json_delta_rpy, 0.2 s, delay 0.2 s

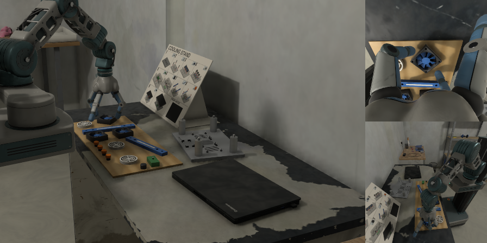R 452 355 43, 0 -1 -100, 61 -79 0, 76, tips 0 -47 158, 124 0 138, 0 47 158, -124 0 138. Base. Camera -310 -1392 641, 51 80 -32, 84 -54 1

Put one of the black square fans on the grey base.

{"arm": {"position": {"x": -0.2, "y": 0.1, "z": -0.5}}}
